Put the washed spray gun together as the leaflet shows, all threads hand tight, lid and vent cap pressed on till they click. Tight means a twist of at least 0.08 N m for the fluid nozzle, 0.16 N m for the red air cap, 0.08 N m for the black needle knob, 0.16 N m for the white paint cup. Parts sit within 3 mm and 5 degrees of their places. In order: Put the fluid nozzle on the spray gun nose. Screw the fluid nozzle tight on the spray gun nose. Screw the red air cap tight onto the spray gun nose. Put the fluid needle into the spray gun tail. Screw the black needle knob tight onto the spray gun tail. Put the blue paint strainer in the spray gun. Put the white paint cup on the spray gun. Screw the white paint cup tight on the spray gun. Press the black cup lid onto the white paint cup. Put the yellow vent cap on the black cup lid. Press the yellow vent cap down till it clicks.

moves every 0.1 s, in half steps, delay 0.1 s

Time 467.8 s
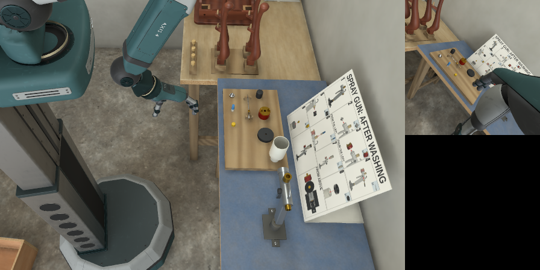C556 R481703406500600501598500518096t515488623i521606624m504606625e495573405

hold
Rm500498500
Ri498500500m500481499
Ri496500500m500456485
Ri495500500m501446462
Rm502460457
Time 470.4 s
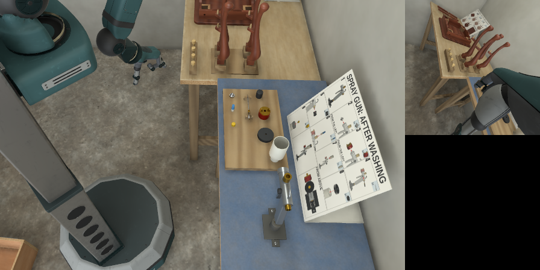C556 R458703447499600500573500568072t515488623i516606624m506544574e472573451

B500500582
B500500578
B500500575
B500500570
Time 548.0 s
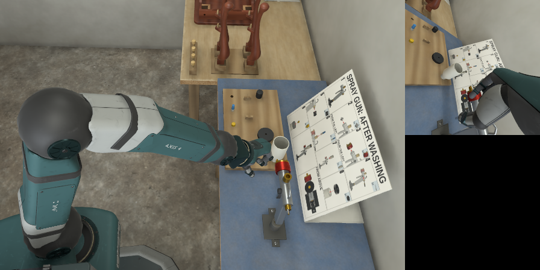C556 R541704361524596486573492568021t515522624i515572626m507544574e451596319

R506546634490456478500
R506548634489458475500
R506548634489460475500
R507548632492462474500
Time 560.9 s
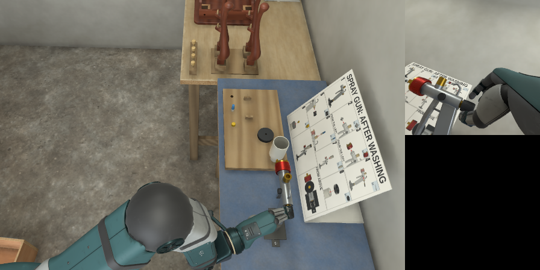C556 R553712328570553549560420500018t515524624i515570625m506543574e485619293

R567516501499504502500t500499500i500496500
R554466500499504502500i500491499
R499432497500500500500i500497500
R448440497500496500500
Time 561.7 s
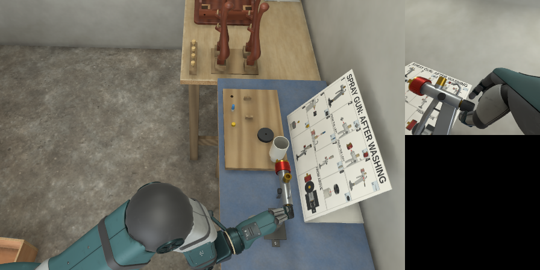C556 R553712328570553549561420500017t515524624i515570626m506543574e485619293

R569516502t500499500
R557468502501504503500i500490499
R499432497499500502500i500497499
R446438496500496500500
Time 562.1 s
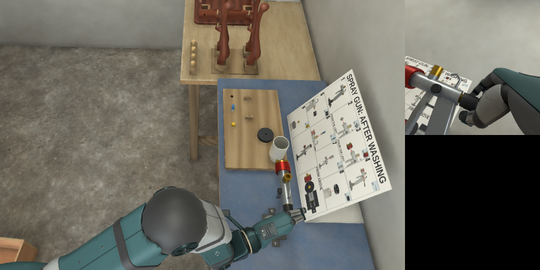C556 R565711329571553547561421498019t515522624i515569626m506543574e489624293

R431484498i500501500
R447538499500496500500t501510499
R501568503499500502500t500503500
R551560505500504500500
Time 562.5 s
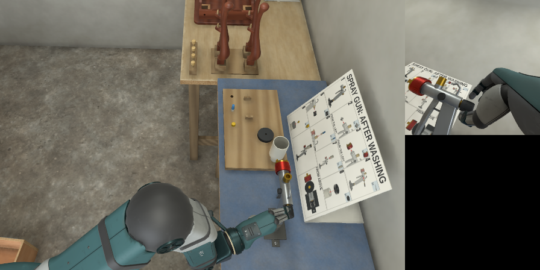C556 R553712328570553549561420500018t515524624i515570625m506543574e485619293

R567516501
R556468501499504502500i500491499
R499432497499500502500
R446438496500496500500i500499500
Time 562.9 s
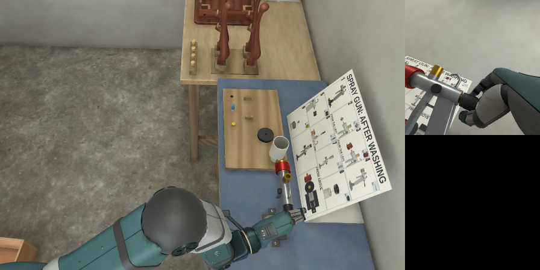C556 R565711329571553547561420498020t515522625i515570625m506543574e489624293

R433484499
R443534498500496500500t501510498
R467544501t500503499
hold
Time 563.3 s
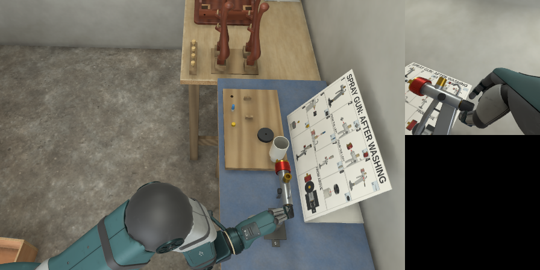C556 R552711328570553549561420500017t515525624i515570625m506543574e485619293

Rt500499501
hold
R506504501
R534526502500502500500
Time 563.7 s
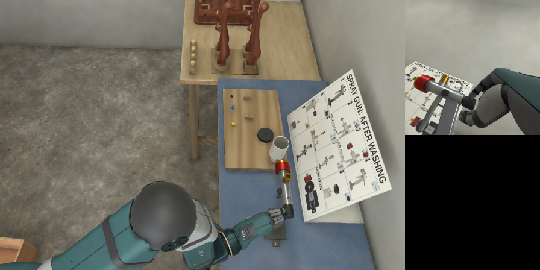C556 R552712329569553549561420500018t515524625i515570625m506543574e486620294

R563540500500504500500
R573516502499506502500
R558472500499504502500i500490499
R498432496501500498500i500497500
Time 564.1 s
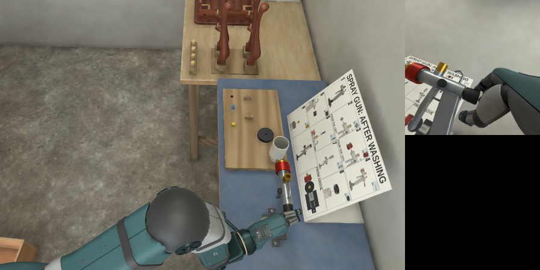C556 R564715329571552547560420498018t515524625i515571626m506543574e491626294

R445440495499496497500
R433486499t502507499
R447538499499496497500t503511498
R502568501501500498500t501503499
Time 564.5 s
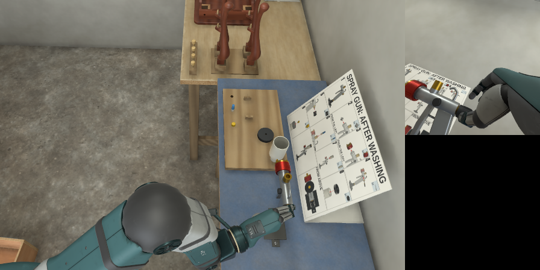C556 R554708328571551548559419500019t515523625i515570626m506543574e484618292

R552560503501504498500
R567514501498504499500
R557470502498504499500i500491499
R498434499499500497500
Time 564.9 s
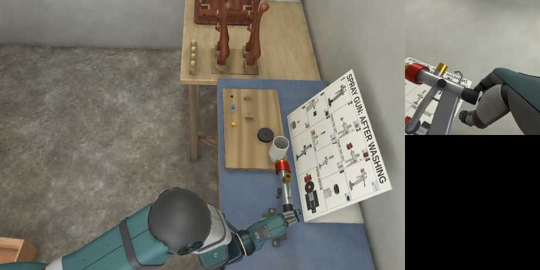C556 R564715329573549547557418498018t516524624i515571626m506543574e492627294

R444442497501496498500i500500499
R431488498501496498500i500501500
R447538499499496497500t503511499
R503568502499500497500t501503500
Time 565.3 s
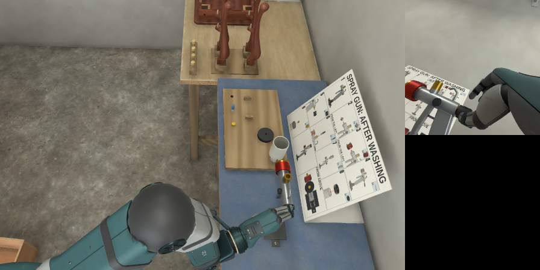C556 R554708328573548548555417499019t515523624i515570625m506543574e486620293

R552560503501504498500
R539516500t499499500i499498500
R513480501t499504500i499498499
R491466499499500502500
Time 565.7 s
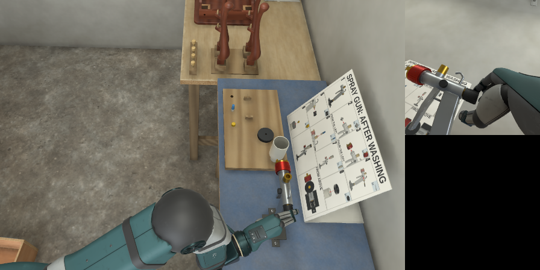C556 R560715329574547548554416498019t515524624i515572626m506543574e493629295

R492482498t500504500i500504500
Rt500504500
hold
Rt500499500i500499500
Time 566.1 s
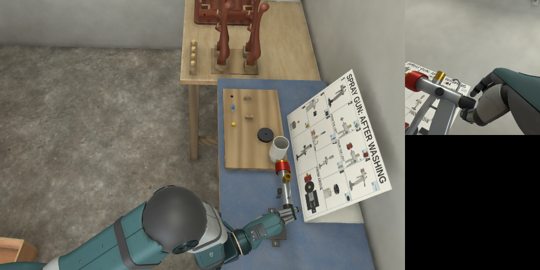C556 R559712328574547547554416499016t515529624i515576625m506543574e490625294

Rt501505498i501493499m500500499
Rt501513496i501486498m500500497
Rt502520493i502480495
Rt502519494m500500497
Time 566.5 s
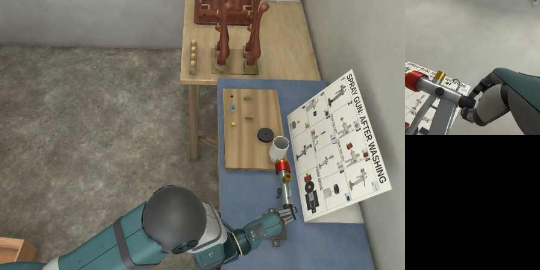C556 R559712328574548547554416499009t515531623i516567624m506543572e490625294

R500496500t502521494i502485496m500500497
Rt502521493i502486496m500500497
Rm500500497
Rm500500497
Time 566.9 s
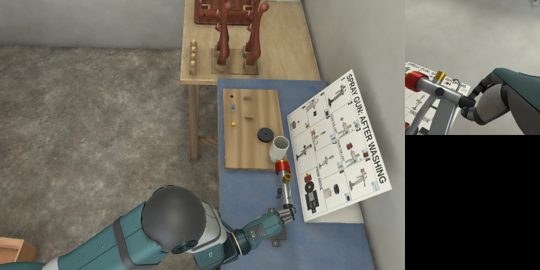C556 R559712328574548547555416499007t515532624i516566624m506544568e490625294

Rm500500497
R502498501501500503500
R504496500500500516500m500501497
R504492500499500532500
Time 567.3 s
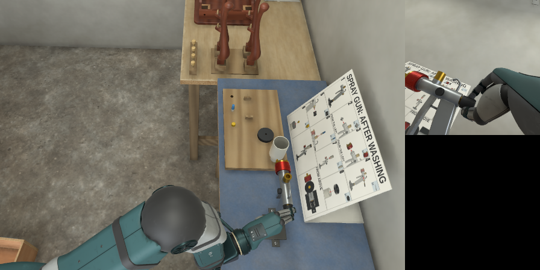C556 R559712328573549548556417499007t515532624i516566624m506544565e489624294

R506490501499500544500
R507490500498502550500
R507492500496504554500
R509492501493504554500
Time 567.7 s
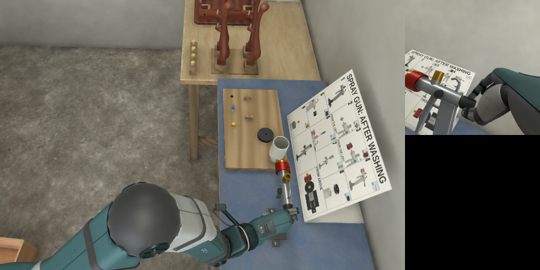C556 R559712329555570547579439498008t514531624i516564623m506545563e480613290

R506492501489504554500t505523492i501490498
R506492501487504553500
R506494501486504550500
R504494500486504543500t507523491
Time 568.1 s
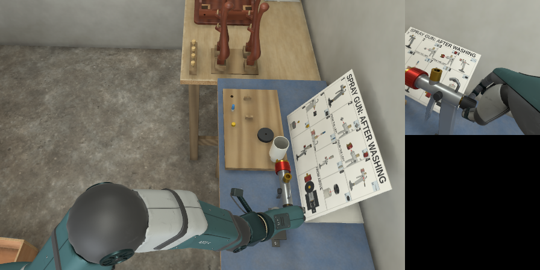C556 R560711329526588540596472498008t512531624i517564624m506545563e470605286

R503490499492502525500i501488496
Rt507521492
hold
hold
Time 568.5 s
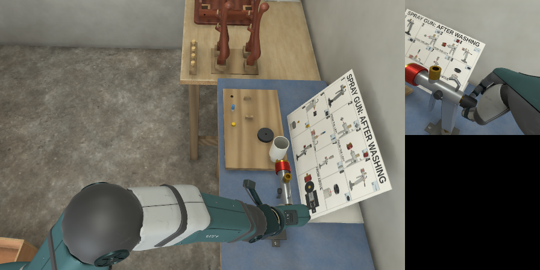C556 R560712329513593536599487498008t513531624i516564624m506545563e469604285

Rt504511497i501494499
Rt500501500i500500501
Rt500498500i500502500
Rt500497500i500504500
Rt501491499i500507500m500499503
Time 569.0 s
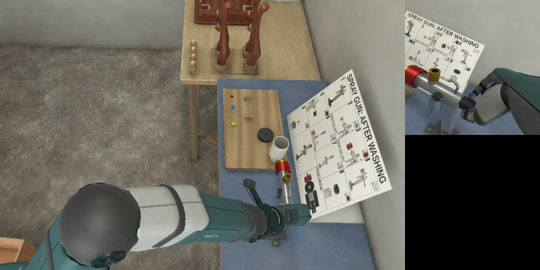C556 R560710329513592536599487498012t513528625i516566624m506545563e468603285

Ri499508501m500500506
Rt501495500i499503501m500499507
Rt501499500m500500506
R493494496498498499500m500500505
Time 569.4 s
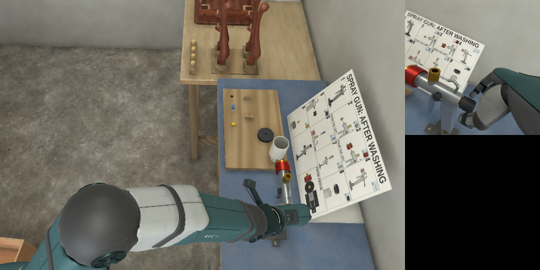C556 R560711329513593536599487498023t514521624i515573625m506544570e468603285

R482478487497496498500
R458468492491488492500t501505500i500495500m500500502
R430472512485474486500
R411484540479462480500i500495500
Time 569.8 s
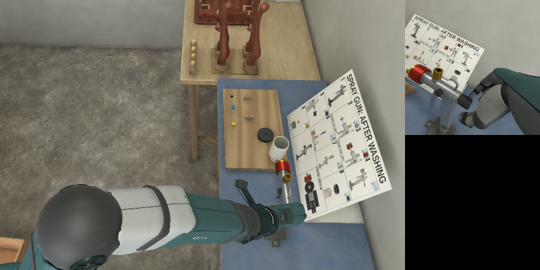C556 R554706327514594532598483505018t515524624i515570625m506544574e463600283

R404498564476452478500t500504500i500496500
R409510586474446477500t500504499i500494499
R424520604474444477500t500502500i500499500
R444528618474446477500t501505499i501494499
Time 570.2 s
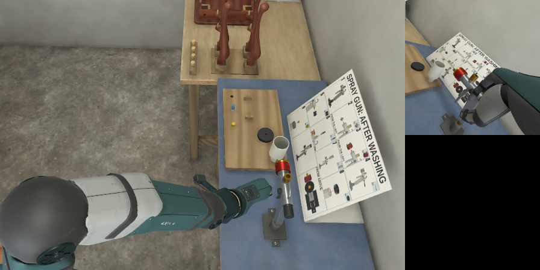C556 R536706340521596521587472542010t515528624i515564625m506543574e454596284

R461532628476448481500t500498500i500501500
R475534632478452482500t500499500
R483536634480456483500t499498501
R488538633481458482500t500500501
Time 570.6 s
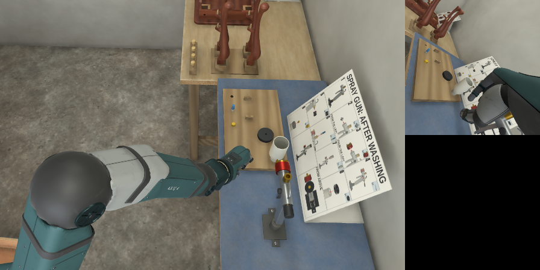C556 R530713365529595512561472574010t515528624i516564625m506544574e458601296

R491540632481460482500
R491540632483462481500
R489540631483462481500
R490538629483464481500
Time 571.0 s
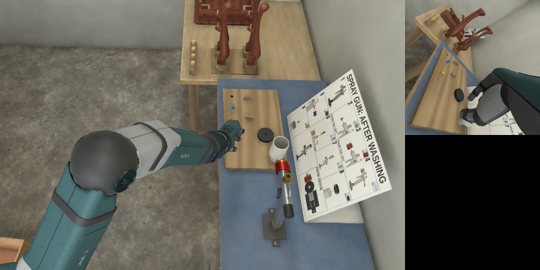C556 R530721391538592508535478591011t515529625i515565625m506544574e463612311

R490538629485464479500
R490540629485464479500
R491542628485466479500
R492542626487468478500
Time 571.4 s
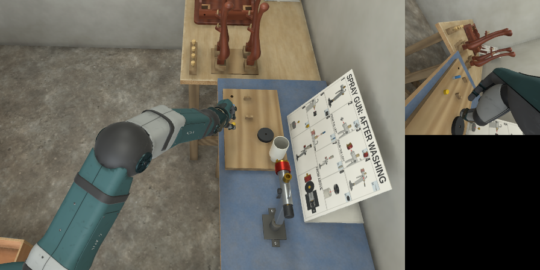C556 R529729418549587507508488599011t515529625i515565625m506544574e466627326

R494544627487468478500
R496544612489472479500
R499542588491478483500
R499530556497486489500
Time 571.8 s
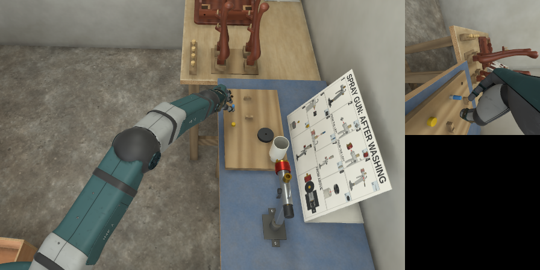C556 R530737441559580510486498599011t515529625i515565625m506544574e467650339

R498516527500494496500
hold
hold
hold
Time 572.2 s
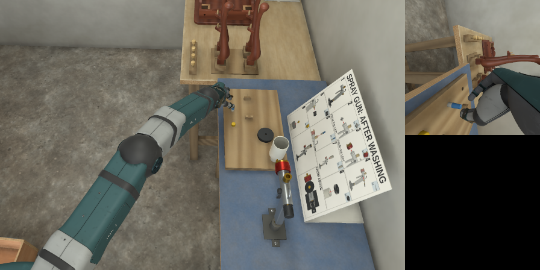C556 R530740447561578512482500598011t515529625i515565625m506544574e467661342

hold
R504514500500500500500
R510528499
R513534498
R512528500500502500500
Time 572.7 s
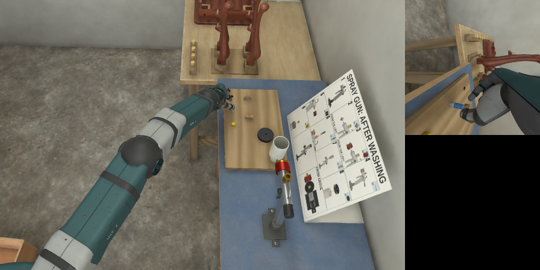C556 R531743447561578511482500598011t515529625i515565625m506544574e467664342

R506518501
R502506501500500500500
hold
Rt500506500i500497501
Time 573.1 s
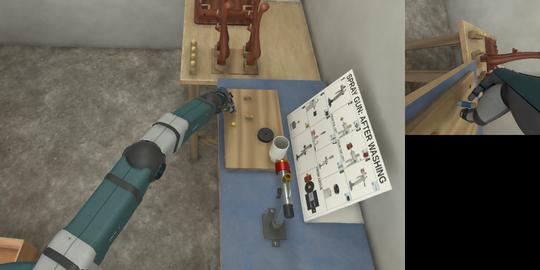C556 R532747447561578511482500598011t515529625i515565625m506544574e468669342

hold
Rt500506500i500495500
Rt500505500i501493500
Rt500505500i501493500
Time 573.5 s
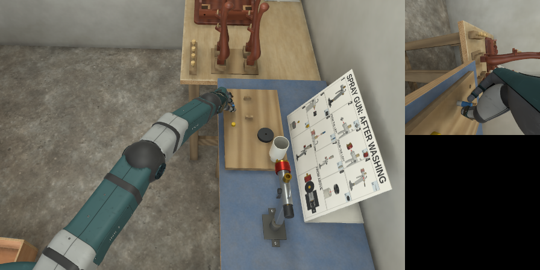C556 R532747447561578511482500598003t515534625i515562626m506544574e468668342

Rt500505500i501493500
Rt500504498i500495498
Rt501507497i501492496m500500497
Ri501494497
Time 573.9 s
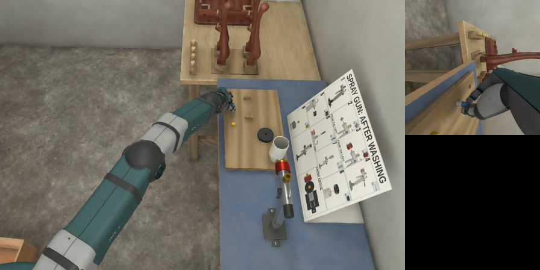C556 R532747447562578511482500598000t515536625i516557627m506544574e468668342

Rt500505498i500497498m500500497
Rt500504499m500500497
Ri501496499m500500497
hold
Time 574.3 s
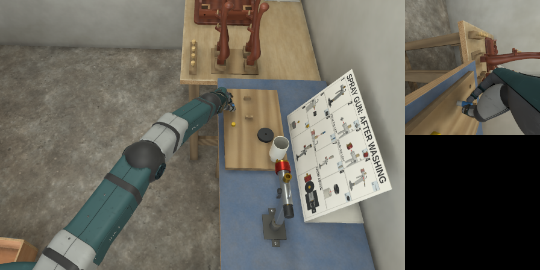C556 R532747447561578511482500598000t515536624i516558625m507544570e468668342

R500496500
R500484500
R500466496
R503446479500502500500
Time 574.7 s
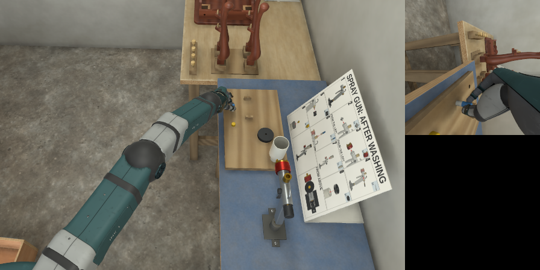C556 R532745447562578511482500598000t515536624i516558626m507544568e468667342

R509428457500504500500
R515422425499508502500t501505499
R518424399498510503500t501506498i500495498m500500499
R523428383498512503500t501507498i500493498
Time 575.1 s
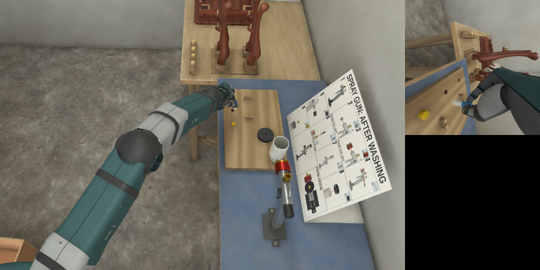C556 R534732438562578510485500599000t515536625i516558626m507544568e468648338

R524434377497514501500i501493498m500500498
R524436377496514502500m500500498
R526436378496516502500
R529436377498516503500m500501498
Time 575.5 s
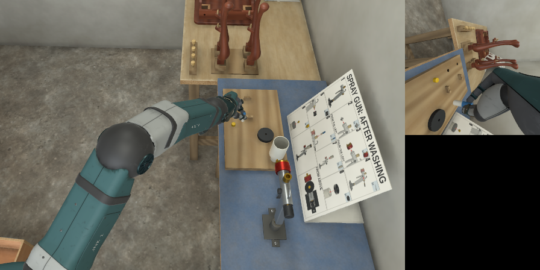C556 R537718413562579503494500600000t515537624i516557626m507544566e466625324

R532436377499518502500
R536436377499518502500
R541436380497520501500
R549438383497520501500
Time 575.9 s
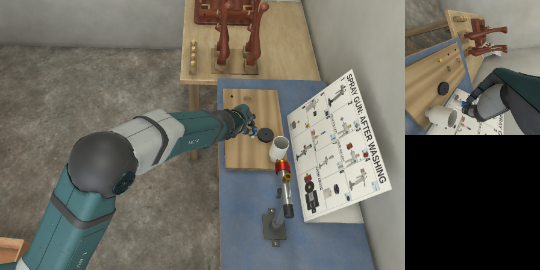C556 R542704388561579496506500600000t515537624i516557626m507545565e463609308

R557440385500522500500
R560444387500522500500
R560454391498520499500
R551482414499516497500
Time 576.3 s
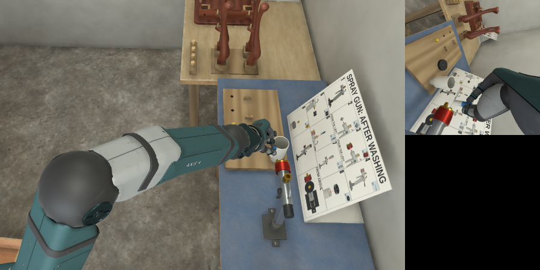C556 R552692365560579487521500598000t515537624i516557626m507545565e459602295

R538508441501512498500
R521514468
R509506485
R503500495498500499500
